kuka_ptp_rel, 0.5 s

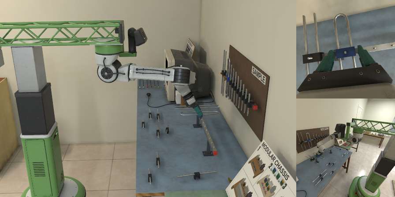R joints 10 87 -110 91 -129 68 93, 854 265 128, 55 1 -83, 3 -100 0, 70. Torso joints 473. Base. Camera 540 -1680 978, -1 93 -36, 100 0 -2

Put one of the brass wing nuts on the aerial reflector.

PTP_REL {A1 11.64, A2 4.71, A3 -0.32, A4 10.36, A5 0.92, A6 -3.24, A7 -4.08}
GRIP(56.0)
SET_torso({t1 2.0})
